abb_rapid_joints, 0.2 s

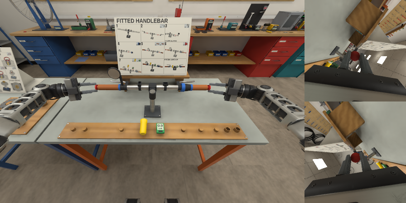R joints 43 49 -38 50 141 -72 17, 568 -327 991, 44 87 -20, -42 1 -91, 28. L joints 45 48 -39 48 140 -73 16, 572 321 991, 43 -88 -20, 41 -1 91, 27. Torso joints 469. Base. Head 0 46. Camera 120 0 1343, 70 0 -72, 0 -100 0
T_ROB_R: MoveAbsJ [43.1,49.4,-37.7,50.2,140.7,-72.3,16.9], vmax, fine, tool0;
T_ROB_R: g_MoveTo 27.5;
T_ROB_L: MoveAbsJ [45.0,48.3,-39.0,48.4,140.1,-73.4,16.0], vmax, fine, tool0;
T_ROB_L: g_MoveTo 27.4;
Set_torso [468.7];
Set_base [0.0,0.0,0.0];
Set_head [0.0,45.9];

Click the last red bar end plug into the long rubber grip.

T_ROB_R: MoveAbsJ [42.5,49.2,-37.7,52.1,140.6,-71.0,17.5], vmax, fine, tool0;
T_ROB_R: g_MoveTo 0.0;
T_ROB_L: MoveAbsJ [43.8,48.7,-38.9,51.4,140.0,-70.9,17.5], vmax, fine, tool0;
T_ROB_L: g_MoveTo 0.0;
